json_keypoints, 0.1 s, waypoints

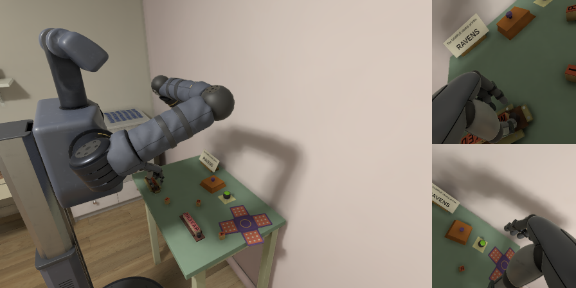R 437 57 417, 0 0 -100, 100 0 0, 96, tips 15 -12 123, 21 106 124, 4 106 125, -13 107 122, -28 104 102. L 335 257 43, 0 -4 -100, -100 0 0, 16, tips 15 -25 124, 15 -69 126, 7 -43 72, -10 -40 64, -22 -39 56. Base. Camera 42 -777 795, 49 75 -44, 84 -54 2
{"right": {"points": [437.2, 56.7, 536.7, 379.2, 56.7, 416.7, 495.2, 56.6, 416.7], "thumb": [14.9, -12.0, 123.1], "index": [21.1, 105.6, 124.2], "middle": [3.9, 106.3, 125.3], "ring": [-12.5, 106.7, 121.6], "little": [-28.2, 104.3, 102.2]}, "left": {"points": [334.0, 261.8, 163.3, 316.6, 256.7, 43.3, 352.4, 256.6, 43.5], "thumb": [15.0, -25.2, 124.4], "index": [15.2, -68.9, 125.9], "middle": [6.6, -43.1, 72.0], "ring": [-9.7, -40.3, 64.4], "little": [-21.5, -39.4, 56.2]}, "base": [0.0, 0.0, 0.000]}

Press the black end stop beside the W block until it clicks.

{"right": {"points": [437.9, 56.5, 535.9, 379.9, 56.5, 416.0, 495.9, 56.5, 415.9]}, "left": {"points": [343.3, 262.7, 164.3, 325.1, 257.5, 44.4, 362.2, 257.3, 44.5], "thumb": [15.2, -24.9, 124.4], "index": [14.8, -69.3, 125.9], "middle": [6.5, -43.4, 73.3], "ring": [-9.8, -40.8, 65.1], "little": [-21.3, -39.4, 58.8]}, "base": [0.0, 0.0, -0.001]}
